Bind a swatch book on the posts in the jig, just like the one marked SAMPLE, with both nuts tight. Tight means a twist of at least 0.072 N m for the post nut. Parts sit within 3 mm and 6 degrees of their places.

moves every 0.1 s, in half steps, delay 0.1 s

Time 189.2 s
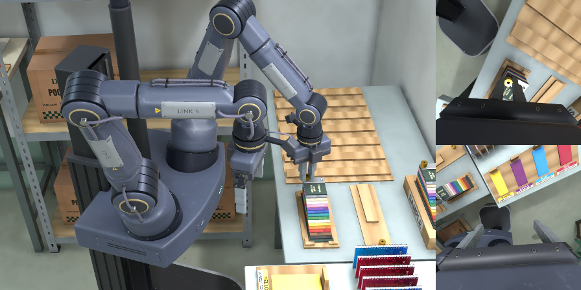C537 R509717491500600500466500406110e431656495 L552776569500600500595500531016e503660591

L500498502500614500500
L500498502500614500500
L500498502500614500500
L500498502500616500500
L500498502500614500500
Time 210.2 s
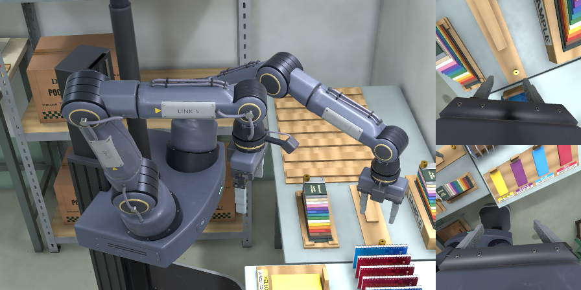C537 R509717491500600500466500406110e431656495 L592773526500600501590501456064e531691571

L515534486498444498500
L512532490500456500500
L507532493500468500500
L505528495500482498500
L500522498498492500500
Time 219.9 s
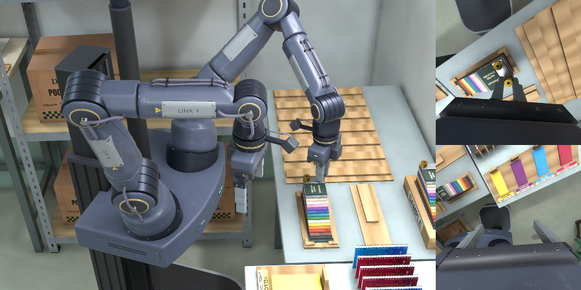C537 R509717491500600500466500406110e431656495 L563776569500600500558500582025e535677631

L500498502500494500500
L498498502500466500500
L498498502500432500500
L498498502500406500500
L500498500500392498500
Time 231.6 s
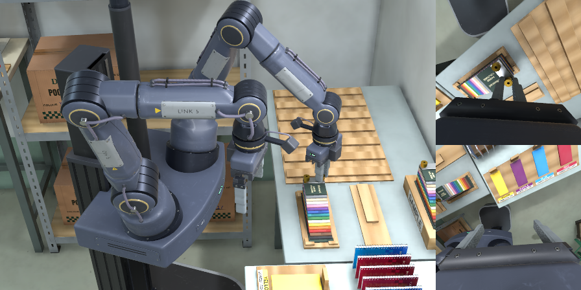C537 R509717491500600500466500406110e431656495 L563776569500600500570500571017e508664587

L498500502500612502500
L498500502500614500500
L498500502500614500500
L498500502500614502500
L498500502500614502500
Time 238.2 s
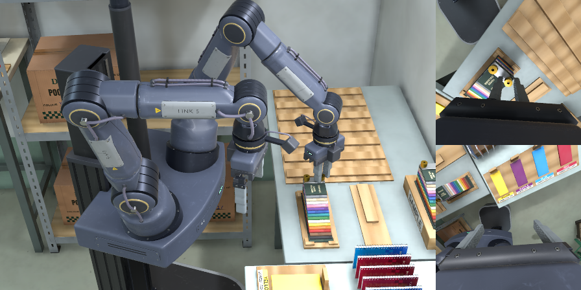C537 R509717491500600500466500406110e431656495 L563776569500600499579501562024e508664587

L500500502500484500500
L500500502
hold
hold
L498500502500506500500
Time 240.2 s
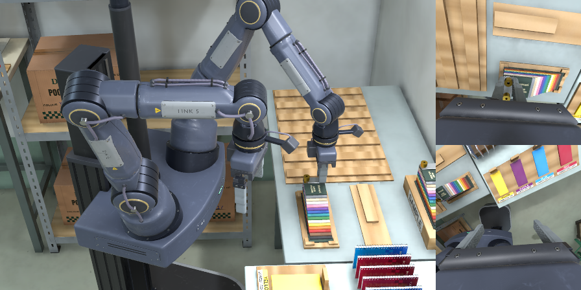C537 R509717491500600500466500406110e431656495 L563776569500600500490500400017e520664608

L500500502502616500500
L500500502500616500500
L500500502500616500500
L500500502500616500500
L498500502500616500500
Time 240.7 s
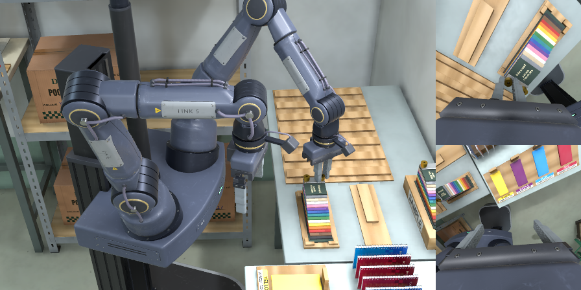C537 R509717491500600500466500406110e431656495 L563776569500600500408500462017e525667616

L498500502500616500500
L498500502500614500500
L498500502500614500500
L498500502500616500500
L498500502500616500500
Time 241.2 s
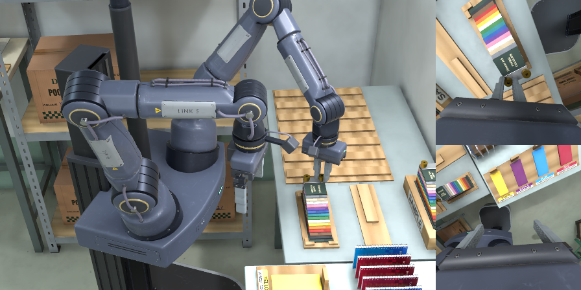C537 R509717491500600500466500406110e431656495 L563776569501600500424501565017e529670623

L498500502500616500500
L498500502500614500500
L498500500500614500500
L498500502500600500500
L498498502500584500500
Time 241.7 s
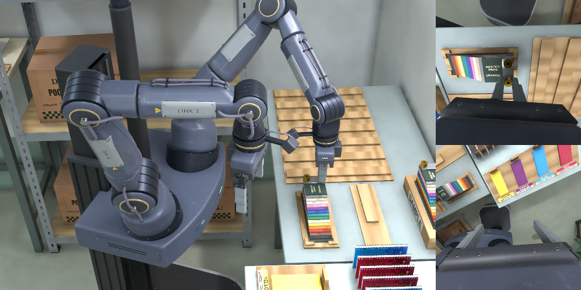C537 R509717491500600500466500406110e431656495 L563776569500600499521500598017e534675629

L498498502500550500500
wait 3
L498498502500500500510
L498498502500500500507
hold
hold
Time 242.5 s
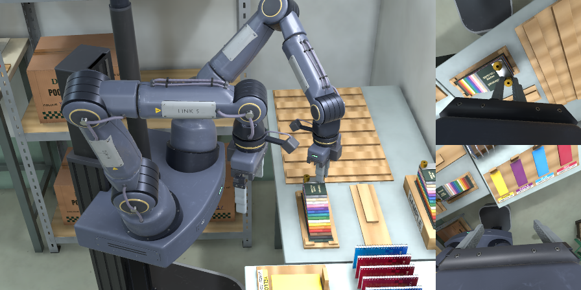C537 R509717491500600500466500406110e431656495 L563776569500600499557500582017e535677631

hold
hold
L500500500500482500500
L500500500500450500500
L498498500500422500500
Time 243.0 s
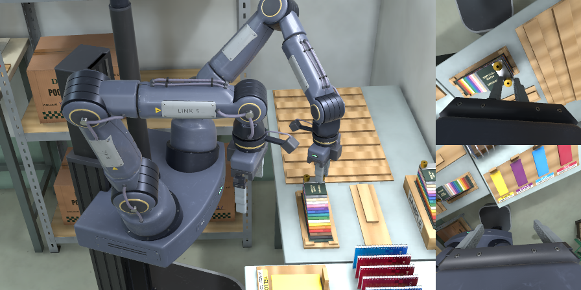C537 R509717491500600500466500406110e431656495 L563776570500600500553500585024e535677631

L498498500500402498500
L498500500500392498500
L498498500500390500500
L500498502500388500500
L500498502500386500500
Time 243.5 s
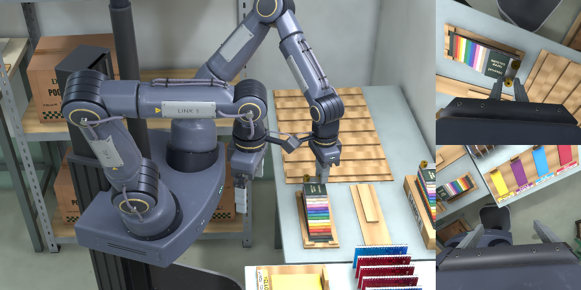C537 R509717491500600500466500406110e431656495 L563776569501600500476500597024e531672625

L498498502500388500500
L498498500500390500500
L498500502500390500500
L498498502500388500500
L498498500500388500500
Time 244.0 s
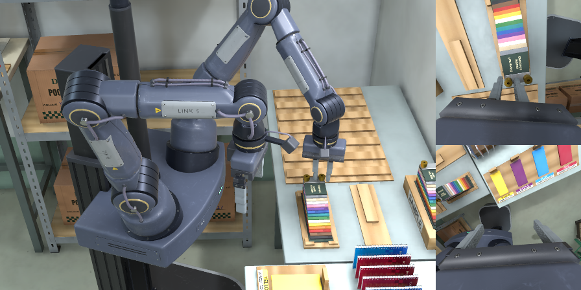C537 R509717491500600500466500406110e431656495 L563776569500600500401500516024e527668619

L498498500500388500500e489492480
L498500502500394500500
L500500502500408500500
L498498502500438500485
L498498500500472500500
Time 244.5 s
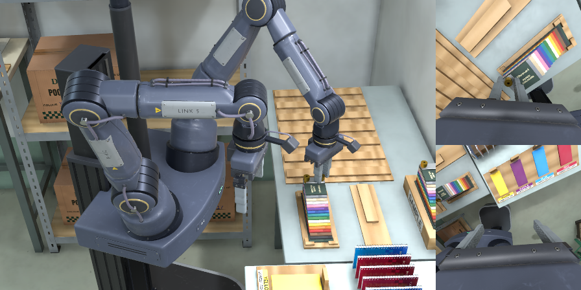C537 R509717491500600500466500406110e431656495 L563776569500600501433500426024e524666613

hold
hold
hold
hold
L498498502500518498500
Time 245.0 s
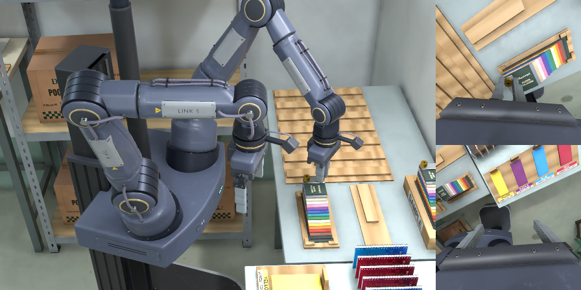C537 R509717491500600500466500406110e431656495 L563776569500600501443500418017e523666612

L498498502500550498500
L500500502500580500500
L500500502500598500500
L500498502500606500500
L500498502500610500500
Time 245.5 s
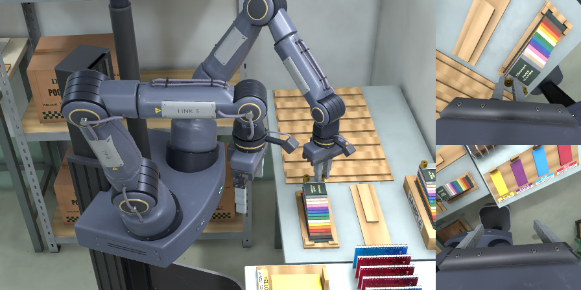C537 R509717491500600500466500406110e431656495 L563776569500600501409500460017e525667616

L500498502500614500500
L498498502500612500500
L498498502500614500500
L498498500500614500500
L498500500500586500500
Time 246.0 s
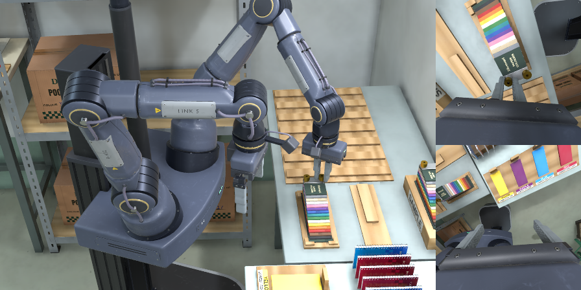C537 R509717491500600500466500406110e431656495 L563776569500600500420500559016e529670622

L498498500500542500500
hold
hold
hold
hold
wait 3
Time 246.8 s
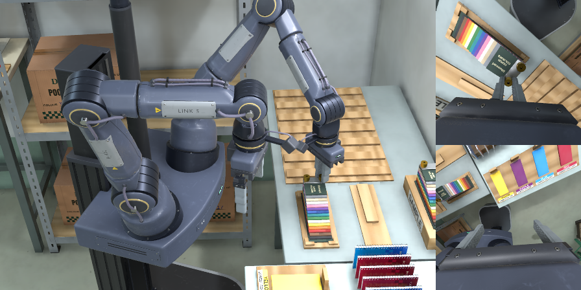C537 R509717491500600500466500406110e431656495 L563776569501600500448500586016e531672624

L498498500498548500500
L498498500498596500500
L498498500500614500500
L498498500500612500500
L498498500500600500500
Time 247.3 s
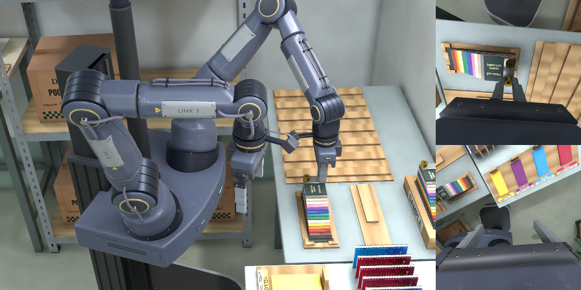C537 R509717491500600500466500406110e431656495 L563776569500600500511500599017e533674628

L498498500500584500500
L498498500498548500500
hold
L498500500500502500500
hold
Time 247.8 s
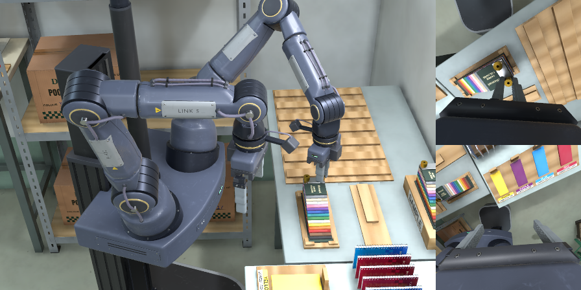C537 R509717491500600500466500406110e431656495 L563776569500600499557500582016e535677631

L498500500500502500500
L498500500500512500500
L498500500500522500500
L498500500500526500500
L498500502500524500500
L498500502500518500500
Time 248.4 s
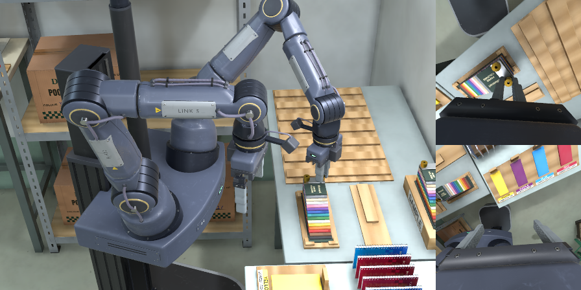C537 R509717491500600500466500406110e431656495 L563776569500600500566500575016e536678631

hold
hold
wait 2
L498498500500502500512
hold
hold
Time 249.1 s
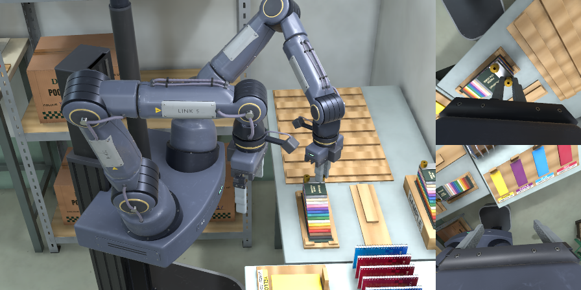C537 R509717491500600500466500406110e431656495 L563776569500600500572500570016e536678632

hold
hold
L498500502
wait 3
L498488502500498500500
L497472504500494500500
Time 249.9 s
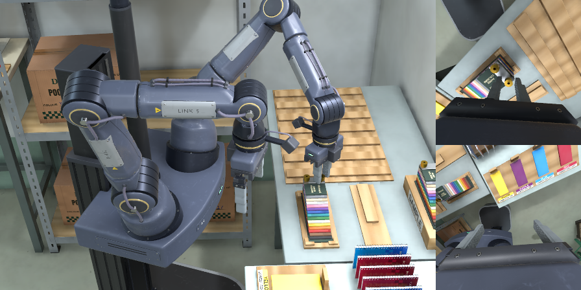C537 R509717491500600500466500406110e431656495 L563776569500600500572500569028e536678632

L494446509500480500500
L489422518500466500500
L483412527500450500500
L478420533500440500500
L478440533500438500500
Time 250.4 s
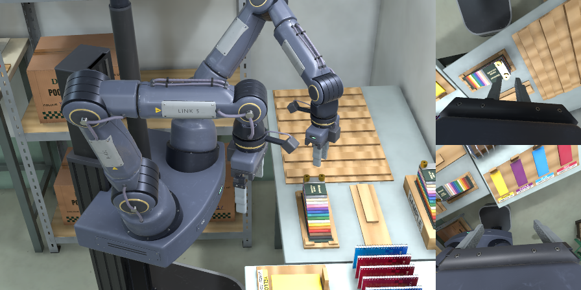C537 R509717491500600500466500406110e431656495 L560760573500600500552500585028e526670636

L480460533500438500500
L483482529502446500500
L484494524502456502500
L489498514500472500500
L495500507500486500500
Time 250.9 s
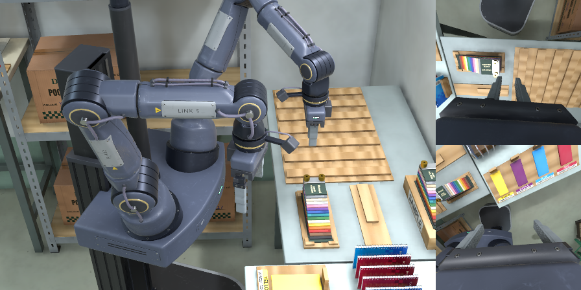C537 R509717491500600500466500406110e431656495 L556751581500600500502500600028e513663639

hold
hold
hold
hold
hold
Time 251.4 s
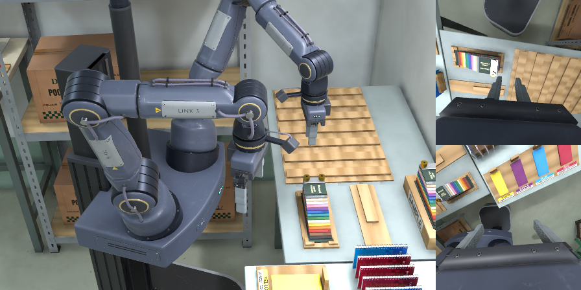C537 R509717491500600500466500406110e431656495 L555751582500600500495500600028e512662639

hold
hold
L498498502
hold
hold
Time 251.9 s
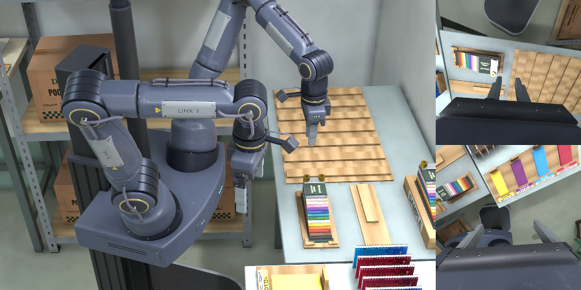C537 R509717491500600500466500406110e431656495 L555751582500600500496500600028e512662639

done
